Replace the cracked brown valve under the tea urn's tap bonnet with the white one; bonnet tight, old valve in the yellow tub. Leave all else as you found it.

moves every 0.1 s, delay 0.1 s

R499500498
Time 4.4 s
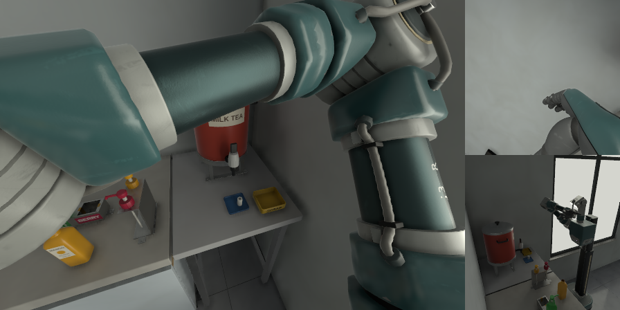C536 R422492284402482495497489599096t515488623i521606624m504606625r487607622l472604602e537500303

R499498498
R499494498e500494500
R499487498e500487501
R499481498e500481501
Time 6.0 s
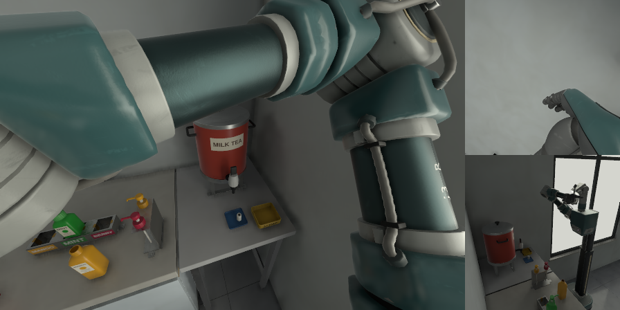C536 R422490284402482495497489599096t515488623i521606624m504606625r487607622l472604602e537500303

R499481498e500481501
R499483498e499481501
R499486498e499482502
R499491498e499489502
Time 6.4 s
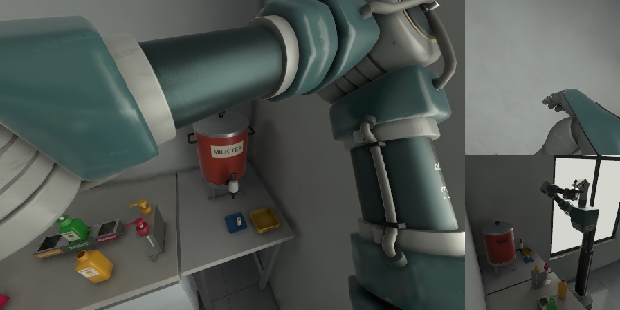C536 R422491284402482495497489599096t515488623i521606624m504606625r487607622l472604602e537500303

hold
hold
hold
hold
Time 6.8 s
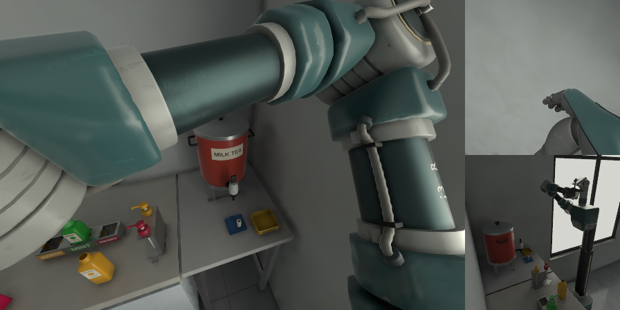C536 R422492284402482495497489599096t515488623i521606624m504606625r487607622l472604602e537500303

hold
B501506501
B502518504
B504531508
R491502496 B505542511
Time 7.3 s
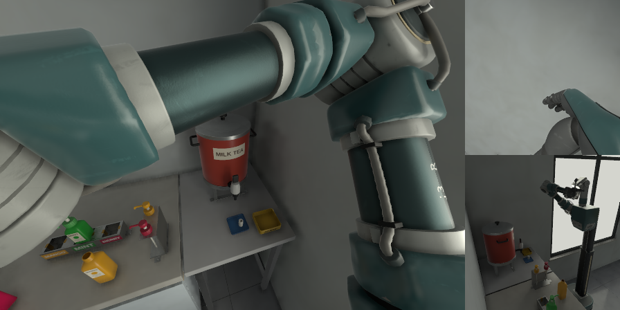C536 R421491283402482495497489599096t515488623i521606624m504606625r487607622l472604602e533500303

B506550512
B507553513
B506552512
B505547511
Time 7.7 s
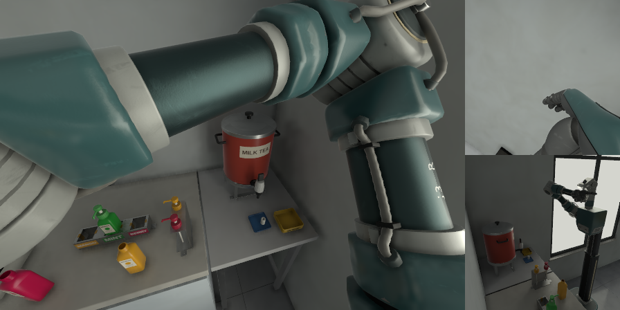C536 R422492283402482495497489599096t515488623i521606624m504606625r487607622l472604602e537500303

B504538509
B504527507
B502514504
hold
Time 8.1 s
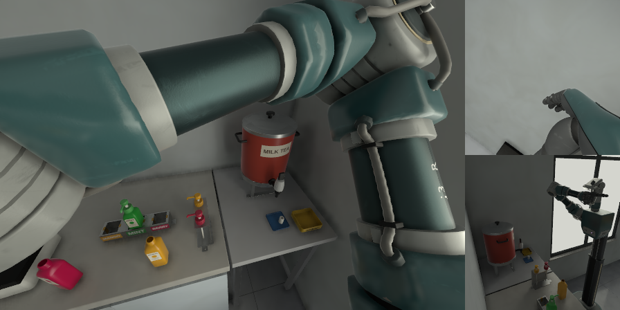C536 R422492283402482495497489599096t515488623i521606624m504606625r487607622l472604602e539500303

hold
hold
hold
hold
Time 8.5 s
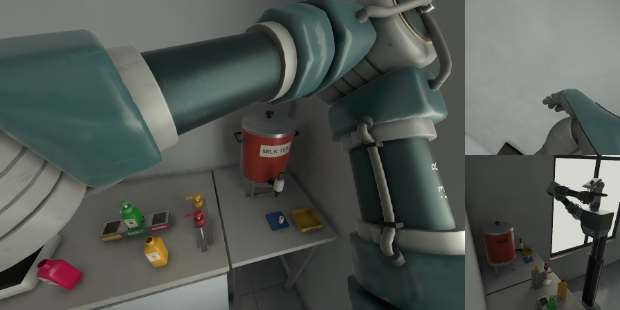C536 R422492283402482495497489599096t515488623i521606624m504606625r487607622l472604602e536500303

hold
hold
hold
hold
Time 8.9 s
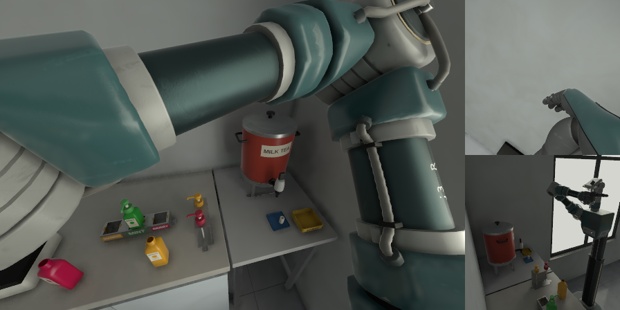C536 R422492283402482495497489599096t515488623i521606624m504606625r487607622l472604602e537500303

hold
hold
Ri501500500r500492501l500499501
Ri502500500m501500500r500462496l502480507
Rm502500500r502437471l505448499
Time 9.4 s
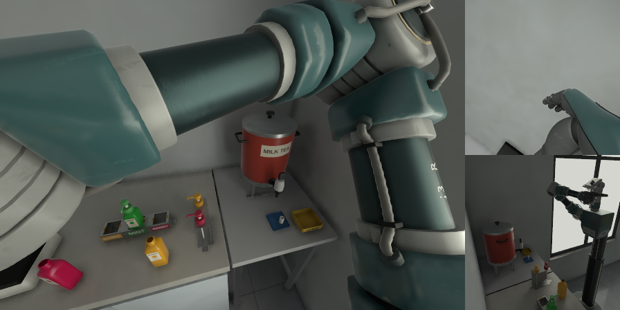C536 R422492283402482495497489599096t515488623i522605624m504606625r487602622l472603603e537500303

Ri502500500m502500500r502445450l507437472
Rr502472451l505457452
Rr501494471
Rl500500481
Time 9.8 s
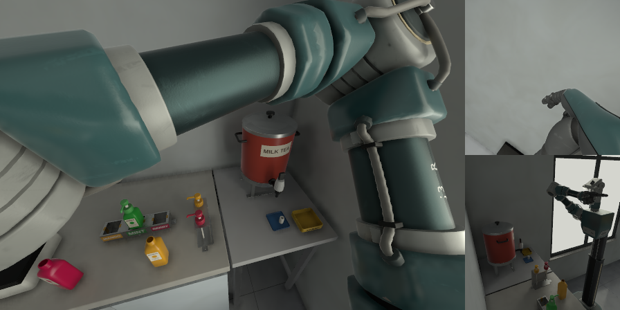C536 R422492283402482495497489599096t515488623i524605624m506606625r489540572l479538571e537500303

Rr500501497
Rr500501499l501500498
R499502500498499500500
R499505502494498500500
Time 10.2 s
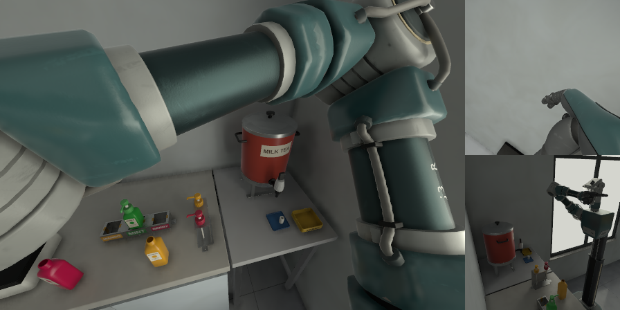C536 R422492284402482495496490599096t515488623i524605624m506606625r490540567l479539560e537501304

R499509505490496500500l500500499
R498512507486495500500e505512510
R499516510482494499500e507515511
R500519511478493500500e509520515
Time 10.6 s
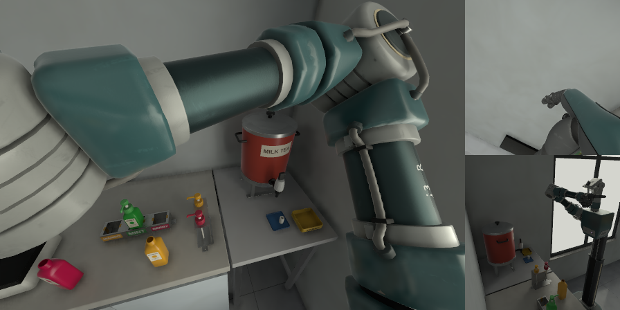C536 R422497287402481492489510599096t515488623i524605624m506606625r490541567l479539560e539506308

R500523511473491501500e510525517
R501525512469490501500e512530518
R502527511465490502500e514533518
R504528511462490503500e516537517
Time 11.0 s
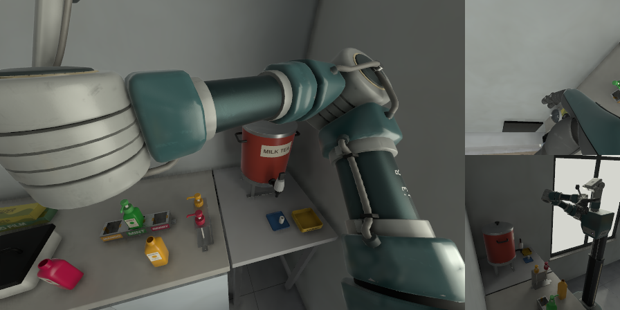C536 R423508293405473489475552581096t515488623i524605624m506606625r490541567l479539560e543518315

R506529510458489504500e518541516
R508528509455489505500e520545514
R510527509452490505500e521547511
R512526509449491506500e524549508
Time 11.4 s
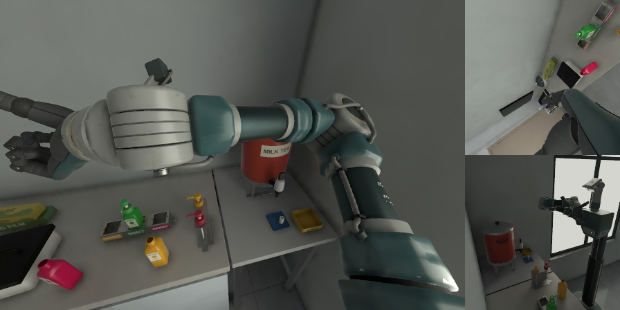C536 R427520298409459497460588526096t515488623i524605624m506606625r490541567l479539560e551537321

R515523510447491508500e526549503
R517521511445492509500e528550499
R520520514443493510500e528552494
R522519517442495511500e528548489
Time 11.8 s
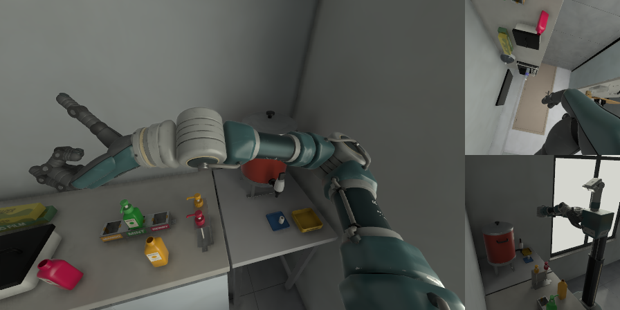C536 R435529305414455524449570450096t515488623i524605624m506606625r490541567l479539560e563559320

R524517522442496512500e531545485
R526517525443497513500e531542481
R528519529443498514500e530540477
R530521531444500515500e530535474
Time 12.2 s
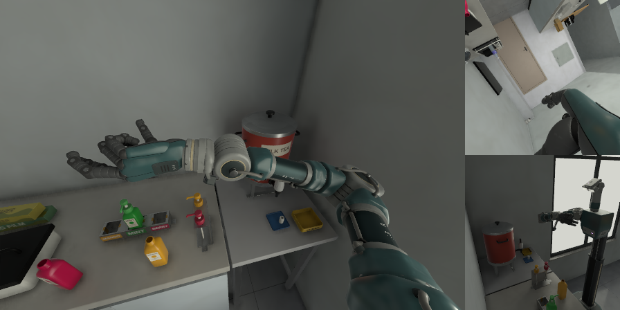C536 R447538318420474554446495416096t515488623i524605624m506606625r490541567l479539560e576577312

R532524534446502516500e528530472
R533526534448503516500
R535530535451505517500
R537534534454507517500
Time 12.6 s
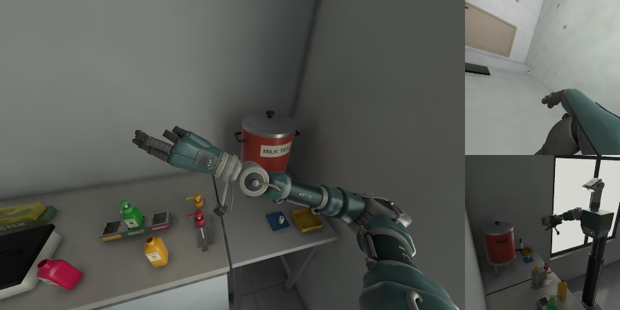C536 R463551334425503567454425452096t515488623i524605624m506606625r490541567l479539560e588588300

R538537532456508517500
R538538530460509516500e523506472
R538539526464510515500
R537539522467511514500
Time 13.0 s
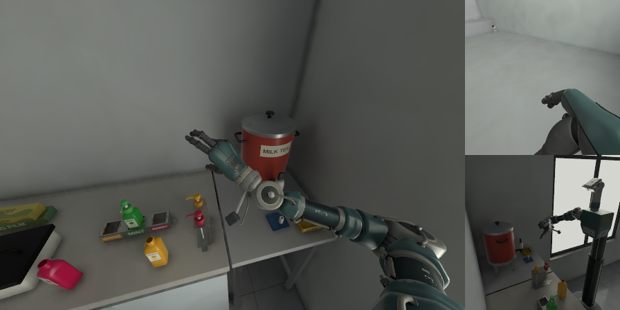C536 R481569348430526567475404511096t515488623i524605624m506606625r490541567l479539560e598592287

R535538517470512513500
R533535513474512511500
R530532510478511509500
R527529507482510508500
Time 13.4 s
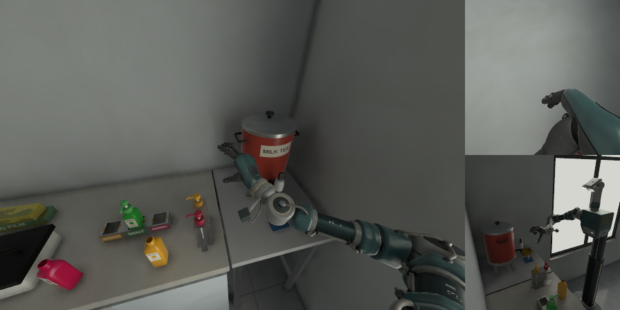C536 R496586355435541564497414551096t515488623i524605624m506606625r490541567l479539560e604591279

R523524505485509507500
R518520502488508505500
R513514501492506503500
R509509500495504502500
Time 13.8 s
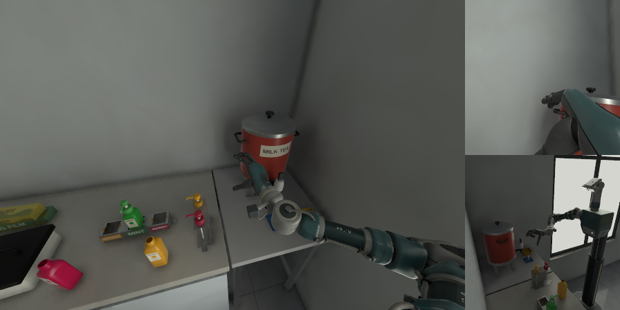C536 R505595356438547563511425566096t515488623i524605624m506606625r490541567l479539560e607589275

R504504499497502501500
R500501499
hold
hold
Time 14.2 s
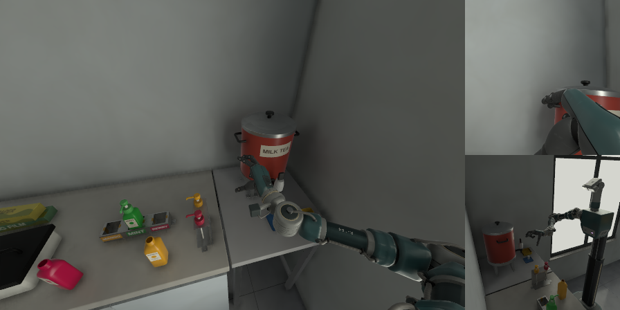C536 R507596357439548563513427568096t515488623i524605624m506606625r490541567l479539560e607589275

R499499498
hold
hold
R498499497
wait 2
